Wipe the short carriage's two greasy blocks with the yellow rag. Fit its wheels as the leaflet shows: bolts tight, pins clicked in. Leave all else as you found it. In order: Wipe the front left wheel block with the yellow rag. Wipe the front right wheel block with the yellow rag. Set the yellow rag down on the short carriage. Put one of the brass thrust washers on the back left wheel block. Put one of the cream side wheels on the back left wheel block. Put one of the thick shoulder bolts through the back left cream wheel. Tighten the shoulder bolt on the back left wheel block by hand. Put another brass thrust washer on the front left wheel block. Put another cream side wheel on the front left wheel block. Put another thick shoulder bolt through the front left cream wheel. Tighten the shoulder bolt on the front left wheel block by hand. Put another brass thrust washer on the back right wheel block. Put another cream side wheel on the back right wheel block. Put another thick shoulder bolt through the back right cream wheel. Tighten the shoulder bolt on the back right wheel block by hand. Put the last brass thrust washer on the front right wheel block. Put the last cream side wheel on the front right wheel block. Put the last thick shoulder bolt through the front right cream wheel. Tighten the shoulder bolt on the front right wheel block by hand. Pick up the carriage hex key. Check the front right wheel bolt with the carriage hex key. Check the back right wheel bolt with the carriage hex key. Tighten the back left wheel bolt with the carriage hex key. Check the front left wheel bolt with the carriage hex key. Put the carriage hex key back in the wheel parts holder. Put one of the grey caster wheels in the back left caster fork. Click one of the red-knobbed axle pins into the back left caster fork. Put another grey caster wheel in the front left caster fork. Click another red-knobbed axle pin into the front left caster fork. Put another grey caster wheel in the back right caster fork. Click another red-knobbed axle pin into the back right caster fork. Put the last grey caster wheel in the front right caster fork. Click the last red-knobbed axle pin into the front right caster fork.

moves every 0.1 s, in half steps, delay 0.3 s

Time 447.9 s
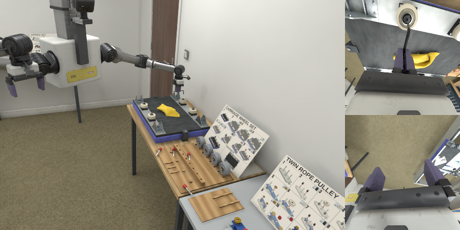C528 R365598473500600500439500421094e288574490 L526684715500600500540500408004e447632737

R500490500e500492500 L500492500e500492500
R500476500e500476500 L500476500e500476500
R500460500e500460500 L500460500e500462500
R500450500e502454500 L500450500e500454500
R500448500e502452500 L500448500e502454500
R500454500e502454500 L500452500e502456500
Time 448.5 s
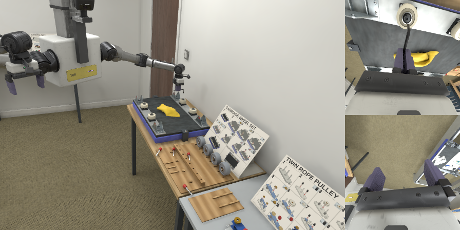C528 R365594473500600500439500421094e288571490 L525680715500600500540500408004e447630737

R500464500e500460500 L500464500e500460498
R500480500e498474500 L500482500e500472498
hold
R500502500
L500498500
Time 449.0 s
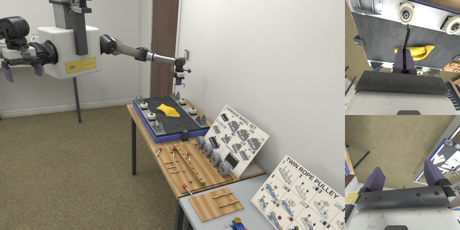C528 R365582473500600500439500421094e288559490 L526668715500600500540500408004e447618737

hold
hold
B502499503
B507496510
B514492519
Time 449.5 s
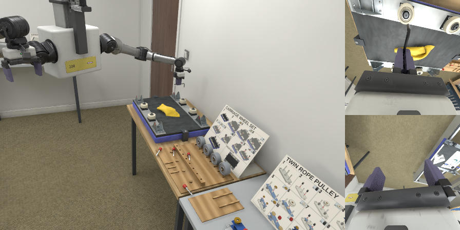C528 R365582473500600500439500421094e288558490 L526668715500600500540500408004e447617737

B522487528
B528483537
B534479545
B539474552
B543468558
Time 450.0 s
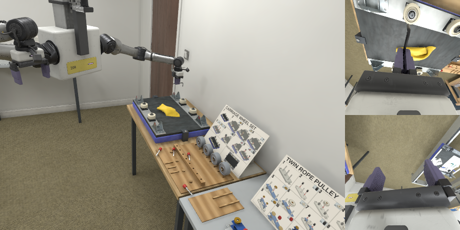C528 R378582467500600500444500417094e298558481 L522668719500600500546500411004e443617736

B545463563
B548458568
B549454572
B548450574
B545446574
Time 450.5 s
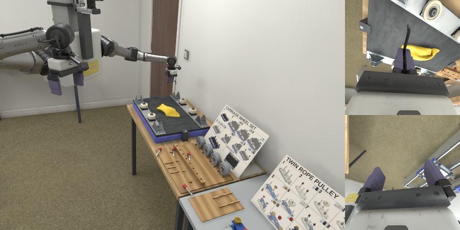C528 R420582449500600500463500407094e336558448 L508668726500600500563500423004e428617727

B541443574
B538442573
B534443571
B528445567
B523448563
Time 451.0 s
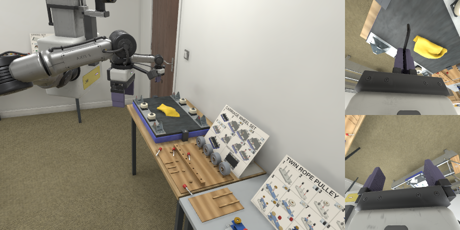C528 R472582434500600500490500400094e392558411 L480668724500600500582500443004e404617705

B519452557
B514457551
B510463543
B508470535
B505477527
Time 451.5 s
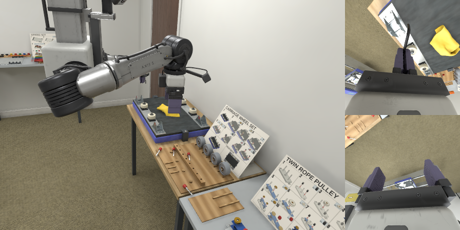C528 R508582430500600500512500401094e441558388 L452669715500600500593500462004e381617676

B503485518
B501493508
hold
hold
hold
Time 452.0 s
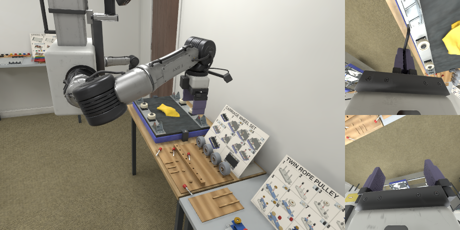C528 R525582431500600500525500403094e464558381 L435669706500600500597500474004e369617659

hold
hold
hold
hold
L516510489500486500500
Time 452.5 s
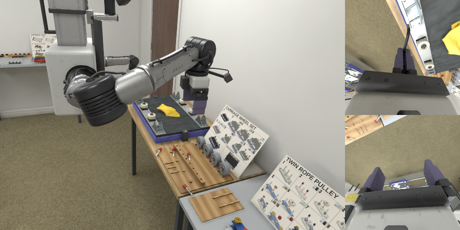C528 R525582431500600500524500403094e464558380 L435668706500600500597500474004e369617659

L535524474500468500500
L556538457500448500500
L571548446500432500500
L580554441500426500500
L582556440500424500500e562576472
L580554439500424498500
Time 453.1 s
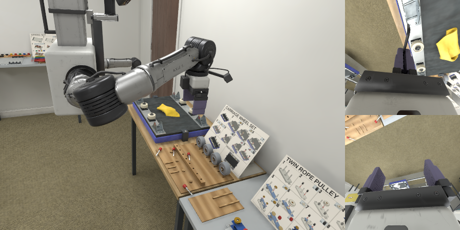C528 R525582431500600500524500403094e465558380 L442673701500600500600500497004e372620658

L575552442500430498500
L558542458500446500500
L537530474500464500500
L516516489500482500500
hold
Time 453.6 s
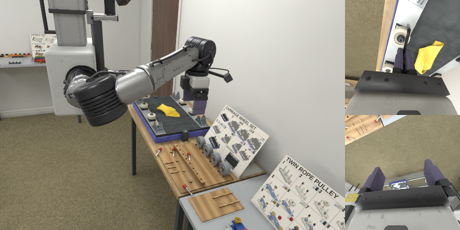C528 R525582431500600500524500403094e465558380 L463688685500600500579500561004e389638651

L500500500
hold
hold
hold
hold
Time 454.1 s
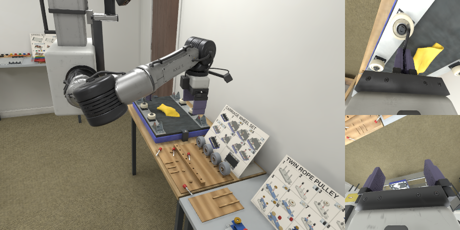C528 R525582431500600500524500403094e465558380 L468692682500600500568500573004e393643648

L498500502
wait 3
L506502487
L511504474500500498500
L511508474
L505512485
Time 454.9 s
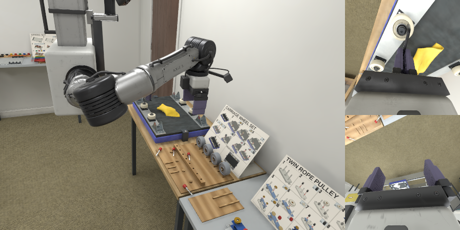C528 R525582431500600500524500403094e464558380 L468692682500600500568500573004e393643648

L501512494
L500508498
L500506498
hold
hold
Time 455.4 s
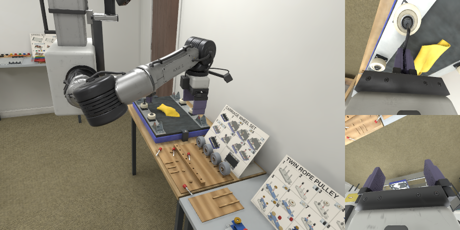C528 R525582431500600500524500403094e465558380 L470694677501600501568499573004e393645647

L502506502498492498500
L503506505498486498500
L505506505498484500500
L504506503498484500500
L504506503498488498500
L502506500498492498500
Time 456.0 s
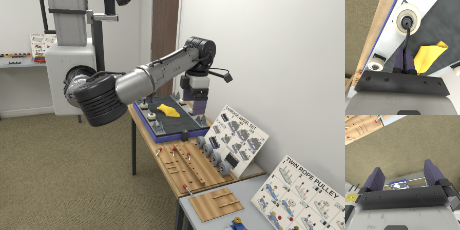C528 R525582431500600500524500403094e465558380 L470694678501600501565499576004e394645646

L498506498498500500500
L495506493498510500500
L494506491498516498500
L494506491498516498500
L494506491498516500500
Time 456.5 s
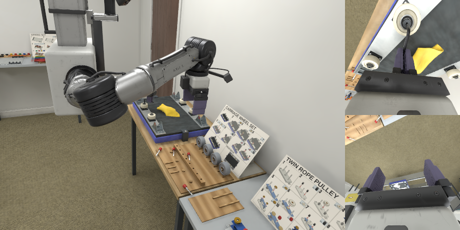C528 R525582431500600500524500403094e465558380 L471694679500600501558499582004e396646646

L494506491498516500500
L493506493498516500500
L493506493498516500500
L493506493498516500500
L493504493498514498500
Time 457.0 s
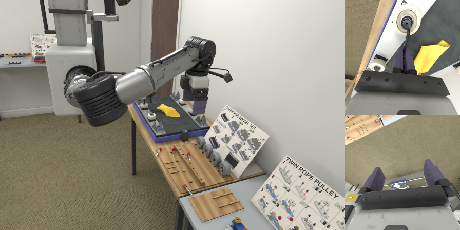C528 R525582431500600500524500403094e465558380 L470694677500600502569499572004e393645647

L498504498496502497500
L504506501496488499500
L506506503498482500500
L506506503498482500500
hold
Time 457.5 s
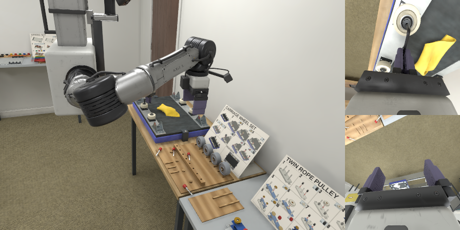C528 R525582431500600500524500403094e465558380 L468694676501600502577498564004e391644647

L500506500498496500500
hold
hold
L500506498
L502506500498498498500
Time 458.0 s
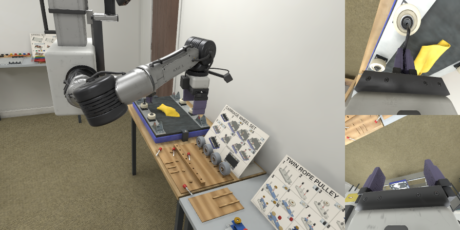C528 R525582431500600500524500403094e465558380 L470694677500600501568499573004e393644647

L503506505498490498500
L505504507498484498500
L501504504498492500500
L494506499498504500500
L489506492500516498500
L488506488500522498500e482502497
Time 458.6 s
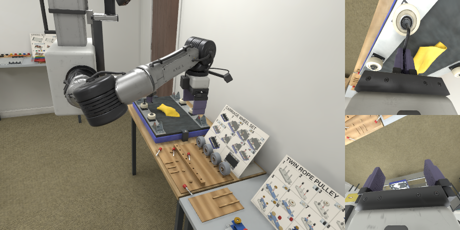C528 R525582431500600500524500403094e465558380 L471694678500600501563499578004e395645647

L490504488498518500500
L494504491496510499500
L501504496498496500500
L506502501500484500500
L509502504498478500500
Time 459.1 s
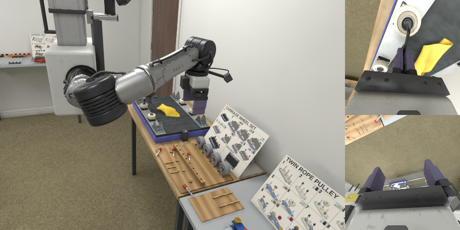C528 R525582431500600500524500403094e465558380 L469694676501600501573499569004e392645647

L511502504498480500500
hold
L504502499498504498500
L501502496498516498500
L497502493498522498500
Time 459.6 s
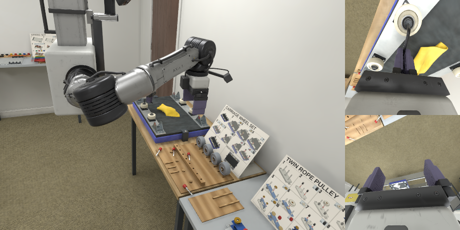C528 R525582431500600500524500403094e465558380 L470695678500600501563499578004e394645646

L495502493498520498500
L496502497498512498500
L500502502498498500500
L503502505500486500500
L505500505500480498500
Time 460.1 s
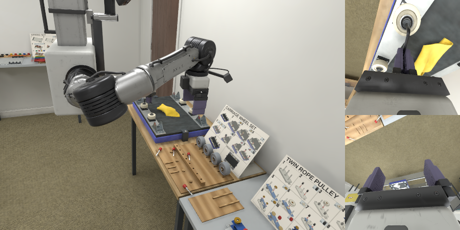C528 R525582431500600500524500403094e465558380 L469695677500600501572499569004e393644647

L505500505500480500500
L500500500500496500500
L497500493500512500500
L497500493
hold
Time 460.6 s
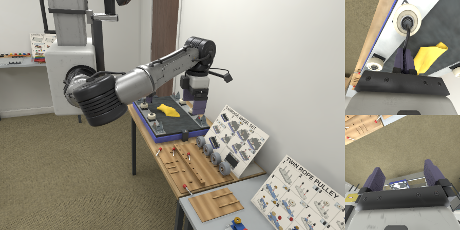C528 R525582431500600500524500403094e464558380 L470695678501600500563499577004e394645646

hold
L497502495500510500500
L493502493500518500500
L491502492498524500500
L489502492498526500500
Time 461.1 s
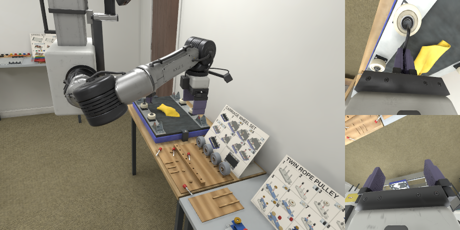C528 R525582431500600500524500403094e465558380 L469695677501600501569499573004e393645646

L489502492500528500500
L487502492500528500500
L487502492500530500500
L487502492500530502500
L487502494500528502500
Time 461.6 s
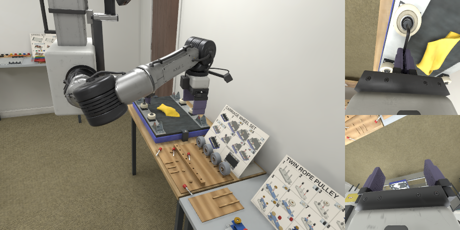C528 R525582431500600500524500403094e464558380 L467695675501600500583499555004e390643648

L489502494500522502500
L492502497500514502500
hold
hold
L492502497502514500500
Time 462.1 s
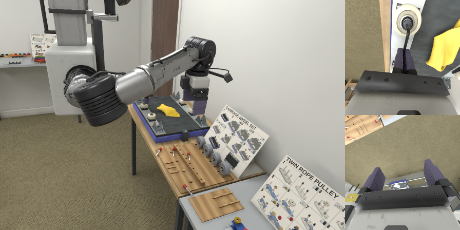C528 R525582431500600500524500403094e464558380 L464695674502600500593499536004e386640649

L489502496502520500500
L491502496500516502500
Le500504498
hold
hold
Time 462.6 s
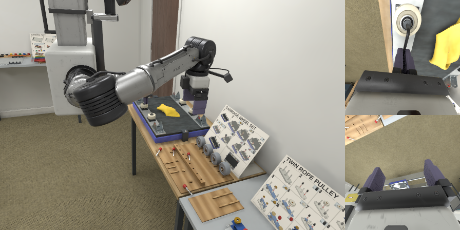C528 R525582431500600500524500403094e464558380 L464695673502600500595498530004e385639650

L492502497502512500500
L489502496502520500500
L490502498500516502500
hold
hold
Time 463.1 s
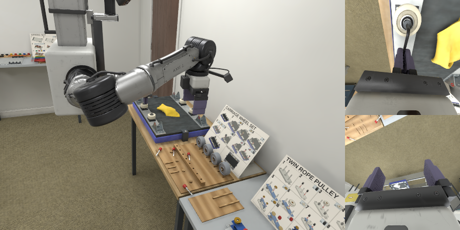C528 R525582431500600500524500403094e464558380 L463695673502600500597498524004e384640650

L491502496502512502500
L489502496502516502500
L489502496500514502500
hold
hold
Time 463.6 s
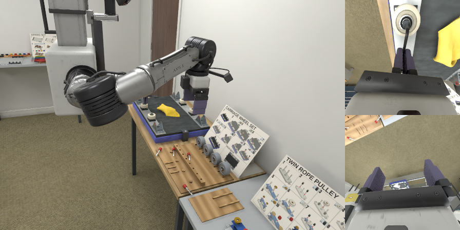C528 R526582431500600500524500403094e464558380 L463695673502600500598498519006e383639650

L494504497499494504500
L500504498499482504500
L506502501500476502500
L510502502500474502500
L508502501500482502500
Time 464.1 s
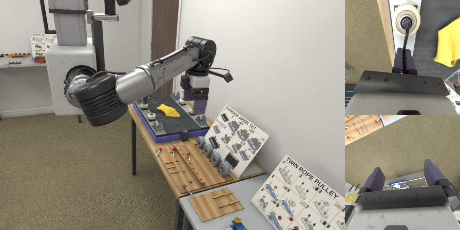C528 R525582431500600500524500403094e465558380 L463695673502600500597498523005e383639650

L504502501500494500500
hold
L500500500
hold
hold
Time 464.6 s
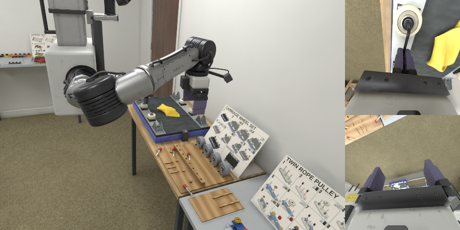C528 R525582431500600500524500403094e465558380 L464695674501600500593499537004e386641649

hold
L502498500
hold
hold
hold
L502500498500500500522
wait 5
L498500502
hold
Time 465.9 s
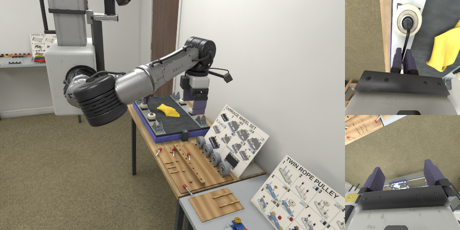C528 R525582431500600500524500403094e464558380 L464695674501600500593499537009e387641649

hold
hold
L500498500
L500494500
L500486500502500498500
L500478500506500499500
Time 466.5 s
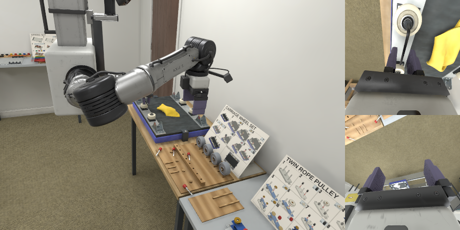C528 R525582431500600500524500403094e465558380 L464695674501600500593499537026e386641649

L497474504519502497500
L497476508538502495500
L492482509557502490500e462492499
L490490508572502484500e457502490
L490490508579502478500e456508484
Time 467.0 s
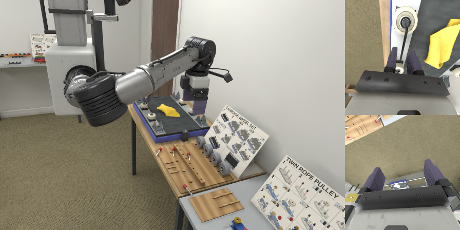C528 R525582431500600500524500403094e465558380 L464690674503599511593494536026e384639651

L492488509578504473500e457516478
L493486507571510464500
L491486503561516452500
L488490498541524442500
L491492494520532434500
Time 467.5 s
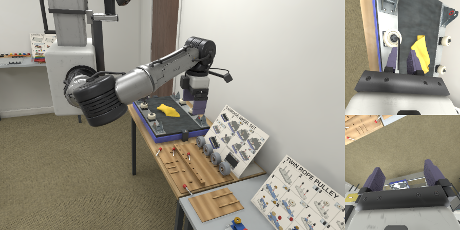C528 R525582431500600500524500403094e465558380 L462686677521569569589457517026e373639648

L493498493503538436500
L494506491492538444500
L493510493486536451500
L495512495488528465500
L494514497491516482500
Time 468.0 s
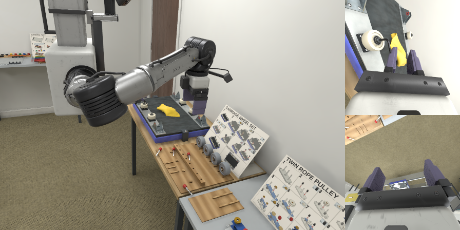C528 R525582431500600500524500403094e464558380 L460684676562530572556418486026e355642637

L498510500496510489500e503536450
L500504500498508487500e508534455
L498508498496508489500e510532457
L498514498493508493500e507516481
L500514500495506493500e499482528
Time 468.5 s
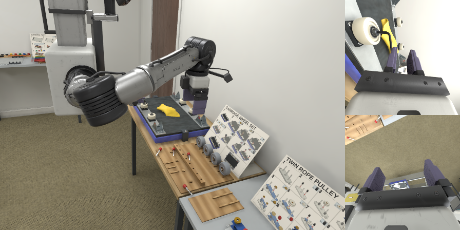C528 R525582431500600500524500403094e465558380 L459687674583514553527405484026e349653620

L500510502496508491500
L498508500496508491500
L498510498496508491500
L499512496496508489500
L498518498495512485500
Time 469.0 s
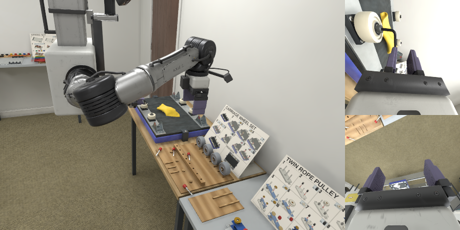C528 R525582431500600500524500403094e465558380 L459690674588510547517402487026e350652622

L496522497493514482500
L498516498494510489500
hold
L500502500500502500500
hold
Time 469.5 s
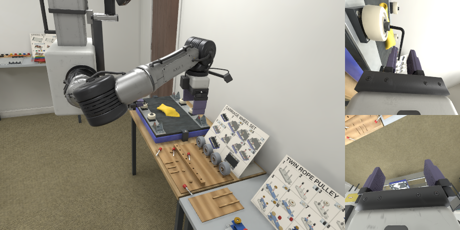C528 R525582431500600500524500403094e465558380 L458694673593500538504400491026e354644634

hold
L508500501500498502500
L517500505
L527500509502498502500
L528502511501498504500
